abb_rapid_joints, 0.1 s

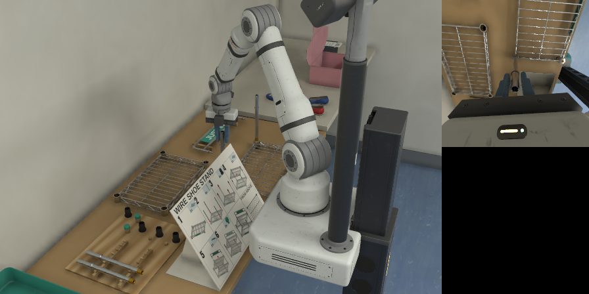R joints 35 31 114 0 36 -133, 457 -278 225, 1 0 -100, -99 -14 -1, 24. Torso joints 592. Base. Camera -275 1255 1196, 37 -77 -51, -91 -42 -3
MoveAbsJ [35.0,30.7,113.5,0.3,35.5,-133.4], vmax, fine, tool0;
g_MoveTo 23.5;
Set_torso [591.7];
Set_base [0.0,0.0,0.0];

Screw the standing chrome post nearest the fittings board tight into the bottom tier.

MoveAbsJ [35.1,30.7,113.5,0.3,35.5,-131.2], vmax, fine, tool0;
g_MoveTo 9.5;
